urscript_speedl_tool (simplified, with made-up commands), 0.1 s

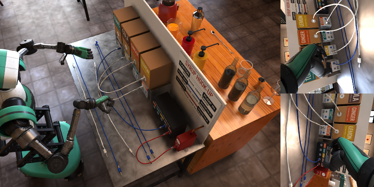R -172 1199 691, 70 66 -26, 36 0 93, 7, tips 18 31 106, 18 62 107, 6 44 74, -10 40 66, -21 39 59. L -371 1212 1150, 38 66 65, -87 1 50, 9, tips 18 -30 106, 18 -64 107, 6 -44 74, -10 -40 66, -22 -39 60. Base. Camera 2192, 0 83 56, 100 0 0

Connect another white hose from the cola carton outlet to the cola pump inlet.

right: speedl(in_tool([-0.043, -0.108, 0.158, 0.54, 0.06, 0.47]), a=5)
right: rq_move(231)
right: set_thumb([0.000, 0.000, 0.000])
right: set_index([0.000, 0.000, 0.000])
right: set_middle([0.000, 0.000, 0.000])
right: set_ring([0.000, 0.000, 0.000])
right: set_little([0.000, 0.000, 0.000])
left: speedl(in_tool([0.042, 0.014, 0.088, -0.37, -0.01, -0.35]), a=5)
left: rq_move(229)
left: set_thumb([0.000, 0.000, 0.000])
left: set_index([0.000, 0.000, 0.000])
left: set_middle([0.000, 0.000, 0.000])
left: set_ring([0.000, 0.000, 0.000])
left: set_little([0.000, 0.000, 0.000])
set_base([0.000, 0.000, 0.00])
